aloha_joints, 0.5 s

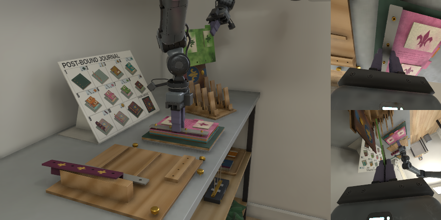R joints 39 73 -36 93 -74 33 42, 464 -350 1159, 12 76 -63, -93 32 21, 7. L joints 73 24 -114 87 -58 -14 -27, 427 136 879, -1 0 -100, 1 -100 0, 23. Torso joints 663. Base. Camera 87 997 1220, 39 -87 -29, -91 -41 -1
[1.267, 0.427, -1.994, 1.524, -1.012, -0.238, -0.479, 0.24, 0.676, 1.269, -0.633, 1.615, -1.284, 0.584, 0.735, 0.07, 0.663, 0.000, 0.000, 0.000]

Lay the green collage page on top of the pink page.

[1.252, 0.418, -2.000, 1.507, -0.999, -0.249, -0.486, 0.15, 0.674, 1.269, -0.632, 1.614, -1.283, 0.587, 0.735, 0.00, 0.663, 0.000, 0.000, 0.000]
